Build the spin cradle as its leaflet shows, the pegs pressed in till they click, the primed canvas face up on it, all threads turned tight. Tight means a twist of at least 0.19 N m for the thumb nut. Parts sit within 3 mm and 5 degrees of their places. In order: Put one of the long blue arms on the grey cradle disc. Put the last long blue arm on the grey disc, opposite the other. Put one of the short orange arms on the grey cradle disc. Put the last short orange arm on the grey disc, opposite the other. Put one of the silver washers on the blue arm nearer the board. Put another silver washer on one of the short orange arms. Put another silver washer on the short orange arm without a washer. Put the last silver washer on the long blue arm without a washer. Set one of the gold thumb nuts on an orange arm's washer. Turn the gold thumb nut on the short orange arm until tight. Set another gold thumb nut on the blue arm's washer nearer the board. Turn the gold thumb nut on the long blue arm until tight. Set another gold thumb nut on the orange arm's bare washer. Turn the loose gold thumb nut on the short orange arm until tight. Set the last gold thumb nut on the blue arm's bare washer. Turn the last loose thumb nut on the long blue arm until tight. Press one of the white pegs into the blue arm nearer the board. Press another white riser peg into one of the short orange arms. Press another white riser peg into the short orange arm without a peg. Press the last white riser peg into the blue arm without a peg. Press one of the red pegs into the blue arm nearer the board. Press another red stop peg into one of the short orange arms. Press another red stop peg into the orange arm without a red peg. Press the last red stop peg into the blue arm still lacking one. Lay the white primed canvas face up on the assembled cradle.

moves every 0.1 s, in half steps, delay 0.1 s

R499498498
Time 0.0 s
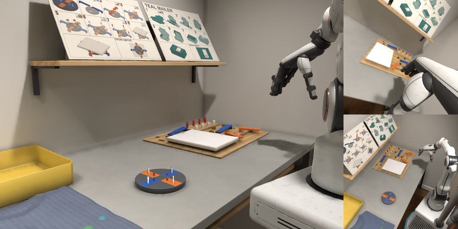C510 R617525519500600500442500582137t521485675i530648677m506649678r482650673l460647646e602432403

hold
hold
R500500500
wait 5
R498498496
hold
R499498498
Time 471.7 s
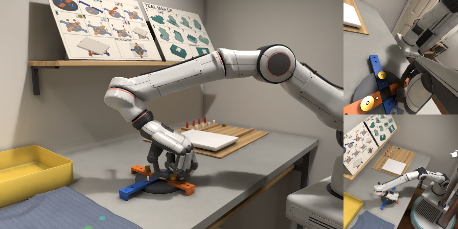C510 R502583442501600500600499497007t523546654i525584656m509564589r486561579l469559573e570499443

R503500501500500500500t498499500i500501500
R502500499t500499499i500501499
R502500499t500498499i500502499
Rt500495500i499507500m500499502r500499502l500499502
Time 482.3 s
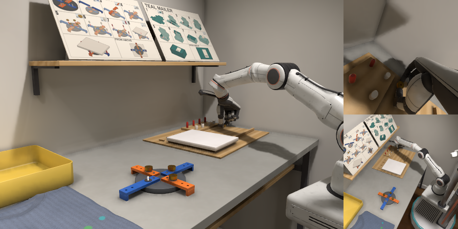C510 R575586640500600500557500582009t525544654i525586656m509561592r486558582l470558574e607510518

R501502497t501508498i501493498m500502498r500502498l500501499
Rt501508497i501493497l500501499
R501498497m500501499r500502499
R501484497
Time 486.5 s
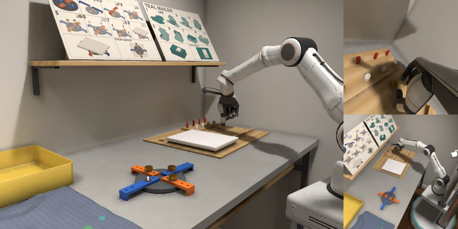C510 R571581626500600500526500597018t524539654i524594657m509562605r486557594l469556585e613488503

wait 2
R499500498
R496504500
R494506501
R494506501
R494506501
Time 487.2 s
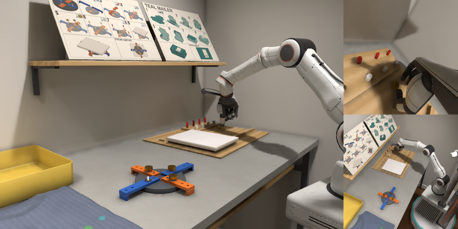C510 R570582626500600500526500597018t524539654i524594657m509562605r486557594l469556585e612489504

R494506501
R494506501
R496506500
R496508500
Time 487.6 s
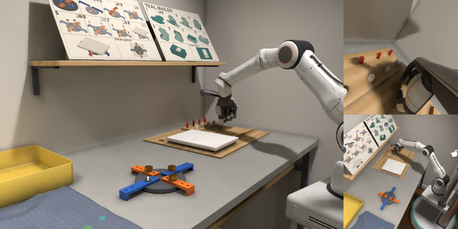C510 R568584626500600500526500597018t524539654i524594657m509562605r486557594l469556585e611491505

R496508500
R497508499
R499510498
R501510497
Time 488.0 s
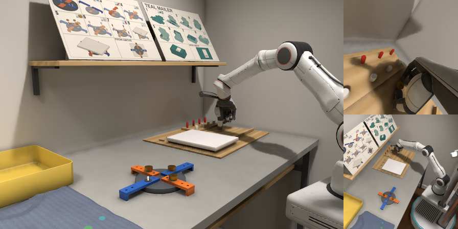C510 R567586627500600501526499597017t524539654i525594656m509562605r486557594l469556585e610492506

R501498497
R501496497i499500501
hold
hold
hold
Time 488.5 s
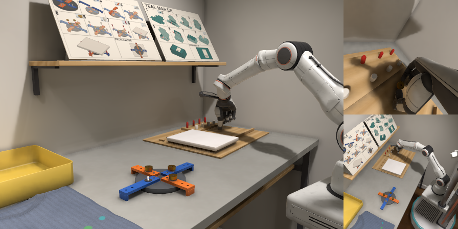C510 R567586627500600500526500597017t524539654i524594657m509562605r486557594l469556585e610492506

hold
Rt500503500i500496500
Rt500505500i501495500
Ri501495500
Ri501495500
Rt500502500i500495500
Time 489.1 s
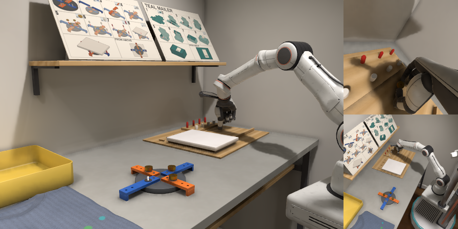C510 R567586627500600500526500597011t524544654i525589657m509562605r486557594l469556585e610491506

Rt500498500i499500500
Rt500501499i500498499m500500499r500500499l501500499
R502500499t501505498i501495497m500500495r500500496l501500496
R502500499t501508497i502492496
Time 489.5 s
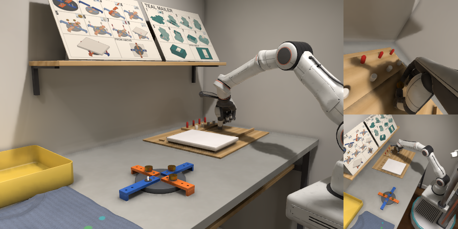C510 R567586627500600500526500597009t524544654i525586656m509562603r486557592l470556583e610492506

R502500499i501493497m500500495r500500496l501501496
R501500497t501508497i501492497m500500496r500500496l501501496
R501502497m500500496r500501496
Rm500500496r500501496l500501497
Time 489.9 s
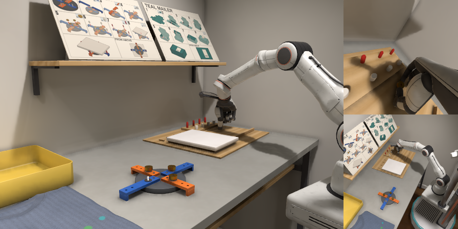C510 R567586627500600500526500597007t525545653i525585655m509562597r486557587l470557578e610492506

Rm500500496r500501496l500501497
Rm500500496r500501496l500501497
Rm500500496r500501496l500501497
hold
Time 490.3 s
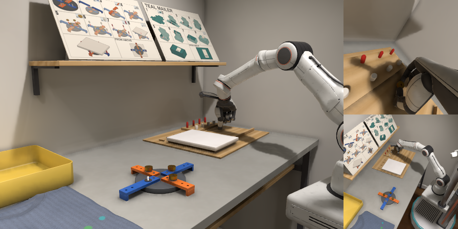C510 R567586627500600500526500597007t525545653i525585655m509562592r486558582l470558574e610492506

Rm500502498r499502498l500501498
hold
R502498499
R501486497m500500499r500502499
R499468494498498501500
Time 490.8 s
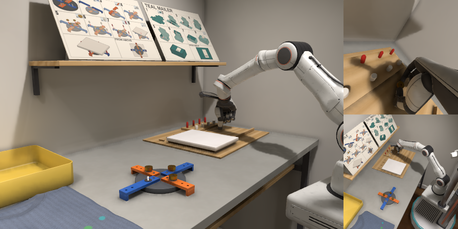C510 R567586627500600500526500597008t525545653i525585656m509564589r486560580l469559572e610492506

R491442482500496500500
R485432463500492500500
R471442430500486500500
R460458402500480500500
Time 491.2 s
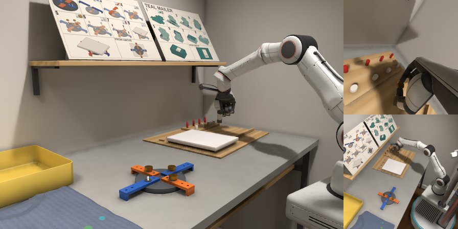C510 R565575621500600500521500598008t525545653i525585656m509564589r486561579l469559572e612486501

R452470390500478500500
R452476390498478501500
R453478387496476500500
R453478387497476499500
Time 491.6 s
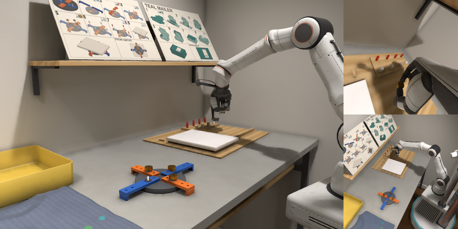C510 R554569597500600501504499600008t525545653i525585656m509564589r486561579l469559572e615474485

R453478387498478501500
R453480387496478502500
R453480387496476502500
R451482388497476499500
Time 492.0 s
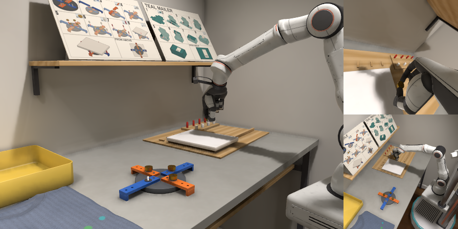C510 R543564572500600501487499599008t525545653i525585656m509564589r486561579l469559572e620467470

R450484386496476500500
R450488386496476502500
R452490386496476502500
R453492387496478500500
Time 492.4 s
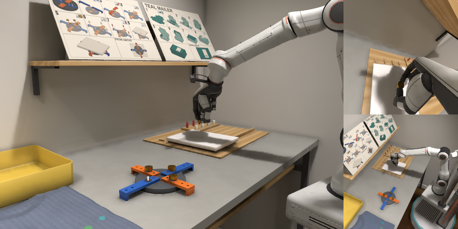C510 R532561547500600501469499595008t525545653i525585656m509564589r486561579l469559572e625464460

R452494386496476500500
R450498386498476501500
R450500386498476501500
R450502386496476502500
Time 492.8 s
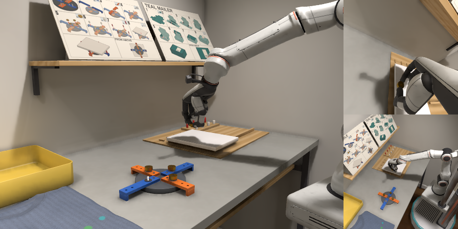C510 R520561522500600501453499588008t525545653i525585656m509564589r486561579l469559572e628463454

R451506388496476502500
R450508386496476502500
R450510386496476502500
R451512388496476500500
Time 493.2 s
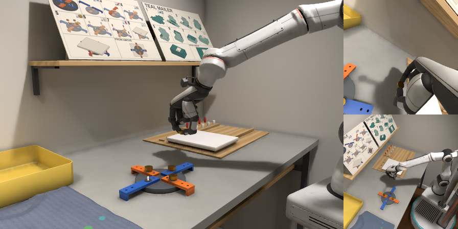C510 R509562498500600501438499579008t525545653i525585656m509564589r486561579l469559572e628462450

R450512386496476500500
R450514386498476501500
R451514388498478501500
R451514388496478502500
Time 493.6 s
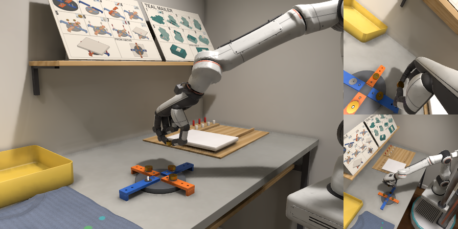C510 R498566473501600501425500566008t525545653i525585656m509564589r486561579l469559572e623463448

R451514388496476502500
R454518394496476502500
R460526413496482502500
R472536436496488502500
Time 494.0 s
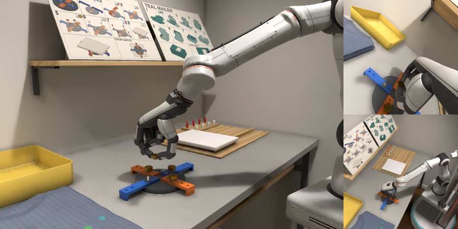C510 R487570447501600501415500552008t525545653i525585656m509564589r486561579l469559572e612466444

R484538468497492504500
R495532489
R500516500
hold
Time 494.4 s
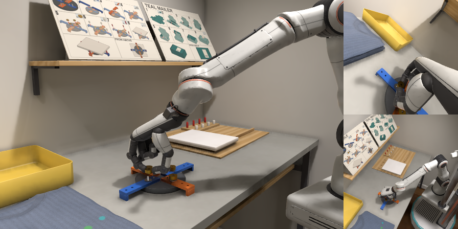C510 R484577443500600500413500549008t525545653i525585656m509564589r486561579l469559572e609468443

hold
R500498500
hold
hold
R501498502
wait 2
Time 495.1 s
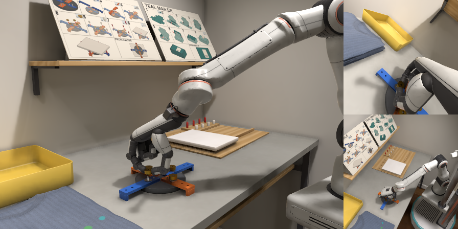C510 R484577443499600499413500549008t525545653i525585656m509564589r486561579l469559572e608468443

R503498501
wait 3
R501500502
R499502503
R497504504
R498504501
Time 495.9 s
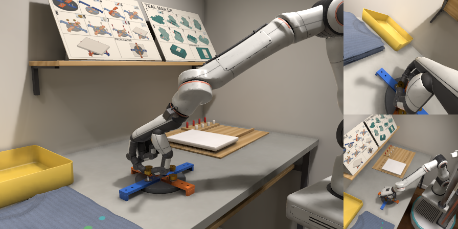C510 R484578443499600499413500549008t525545653i525585656m509564589r486561579l469559572e608468443

R500502500
R500502500
R501502502
R503504501
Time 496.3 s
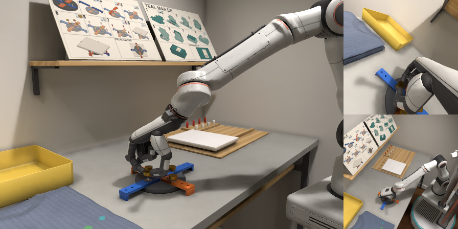C510 R483579443499600499413500549008t525545653i525585656m509564589r486561579l469559572e607468443

R503504501
R503504501
R503504501
R502506499
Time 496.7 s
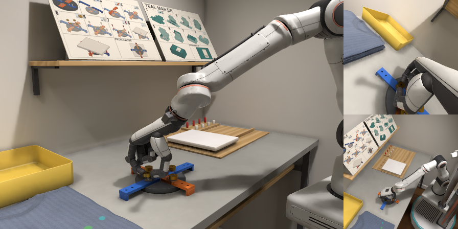C510 R483580443499600499413500549008t525545653i525585656m509564589r486561579l469559572e607469443

R502508499
R503508501
R503498501
hold
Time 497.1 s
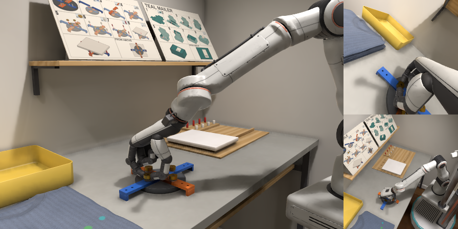C510 R483581443499600499413500549008t525545653i525585655m509564589r486561579l469559572e606469443

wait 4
Rt501505498i501495498
Rt500499499i500501499m500500502r500499502l500499502
Rt500495500i500505500m500499504r500499503l500499503
Rt497496500i503504500m500499504r500499503
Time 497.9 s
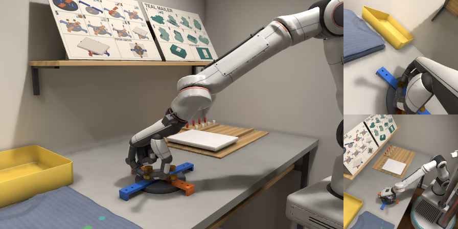C510 R483581443499600499413500549011t525543653i525587655m509563591r486560581l469558574e606469443

Rt492499500i508501500m500500503r500500503l501500502
Rt487503500i512497500m500500503l501500502
Rt487506500i511495500r500500502
Rt493506500i507494500m500500502r500499502l501499502
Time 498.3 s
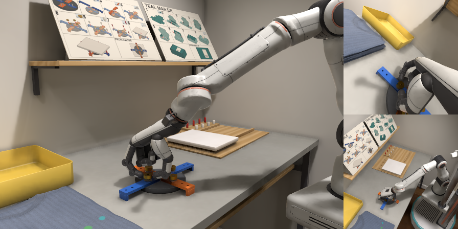C510 R483581443499600499413500549011t513543653i536587656m509563595r486560584l469558576e606469443

Rt499507499i500494499m500500502
Rt504507499i496493498r500500501
Rt505507499i495493498r500500501l500500501
Rt505504500i496495499m500500501
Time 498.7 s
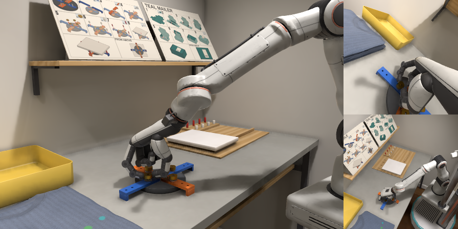C510 R483581443499600499413500549000t511551653i538581655m509563597r486559586l470557578e606469443

Rt505503499r500500501
Rt507502499i496496498
Rt508502498i495496497
Rt508502498i494497497
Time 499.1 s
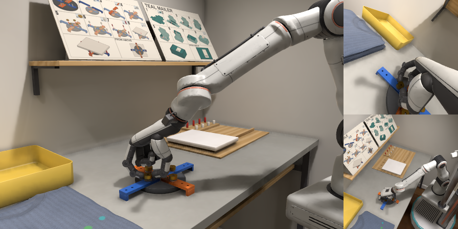C510 R483581443499600499413500549003t514549654i536583657m509563597r486559587l469557578e606469443

Rt509503498i494496497l501500501
Rt509504498i495496497m500500501r500500501
Rt508505498i496495497
hold
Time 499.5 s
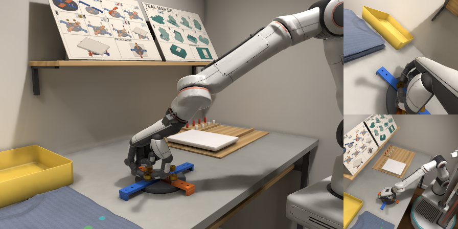C510 R484581443499600499413500549008t522545654i527586656m509563598r486559588l470557579e606469443

Rt502498500i498501500
Rt501496500i499504500
Rt500496500i501504500
Rt495498500i506502500
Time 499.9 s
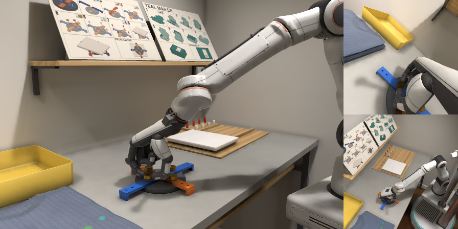C510 R483581443499600499413500549013t524542654i525589656m509563598r486559588l470557579e606469443

Rt489502500i510498500
Rt487505500i513495500
Rt490506499i509494499
Rt497506499i503494499
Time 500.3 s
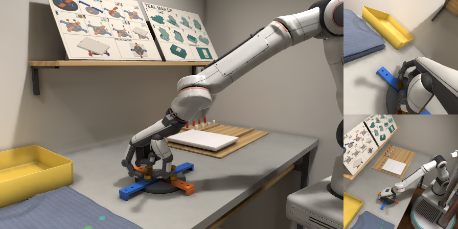C510 R483581443499600499413500549007t510546654i540585656m509563598r486559588l470557579e606469443

Rt502507499i497493498
Rt505508499i495493498
Rt505505499
Rt505503499
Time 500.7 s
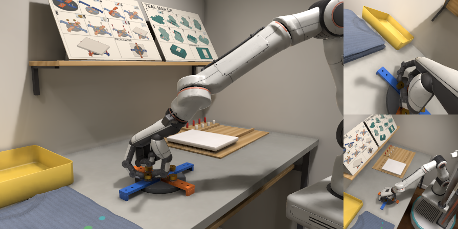C510 R483581443499600499413500549000t511551653i538581656m509563598r486559588l470557579e606469443

Rt506503499i496496498
Rt507502499i495497498
Rt508502498i494497497
Rt509503498i494496497
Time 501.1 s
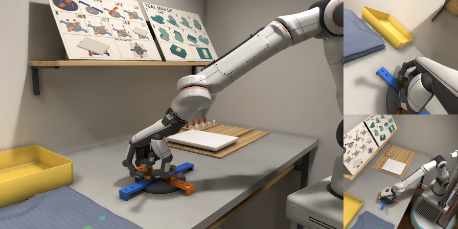C510 R483581443499600499413500549005t515548654i534584656m509563598r486559588l470557579e606469443

Rt509504498i494496497
Rt508505498i495495498
Rt507505498
Rt504499499i498500499
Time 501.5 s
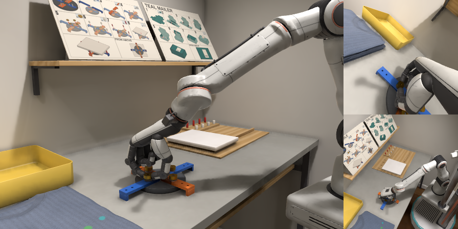C510 R484581443499600499413500549008t522545654i526586656m509563598r486559588l470557579e606469443

Rt502497499i499503499
Rt501496499i500504499
Rt497498500i504503500
Rt491501500i509500500
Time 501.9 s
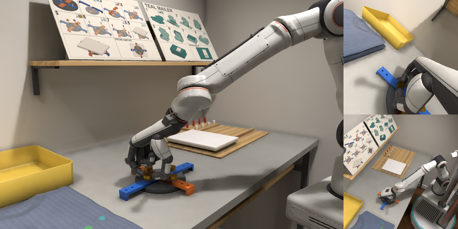C510 R483581443499600499413500549014t524541653i527590655m509563598r486559588l470557579e606469443

Rt487504500i512496500
Rt488506500i511494500
Rt494506500i505494500
Rt500507499i499494499
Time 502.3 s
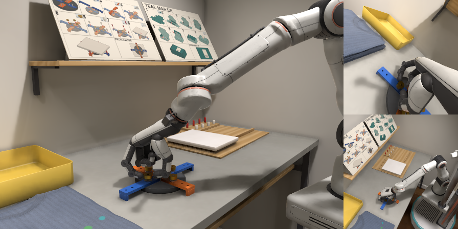C510 R483581443499600499413500549007t510546653i540585656m509563598r486559588l470557579e606469443

Rt505508499i496493498
Rt506506499i496494498
Rt505504499i496495498
Rt505503499
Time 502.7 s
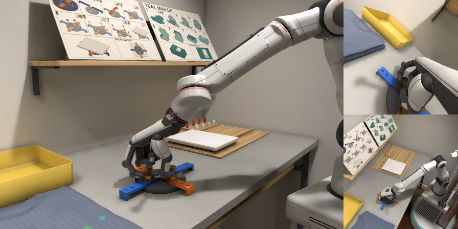C510 R483581443499600499413500549000t512551654i538582656m509563598r486559588l470557579e606469443

Rt506502499i495496498
Rt508502498i495496497
Rt509502498i494497497
Rt509503498i494496497
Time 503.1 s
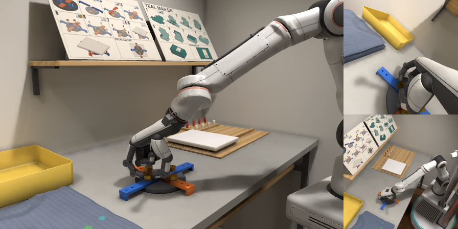C510 R483581443499600499413500549005t515547654i534584656m509563598r486559588l470557579e606469443

Rt509504498i494495498
Rt508505498i496495498
Rt504500500i497500500
Rt502498499i499502499
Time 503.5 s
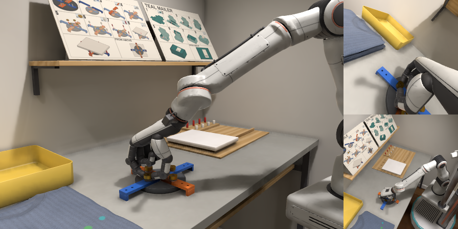C510 R483581444499600499413500549009t523544654i525586656m509563598r486559588l470557579e606469443

Rt501496499i500504499
Rt499497499i502503499
Rt494499500i507501500
Rt488503500i511497500
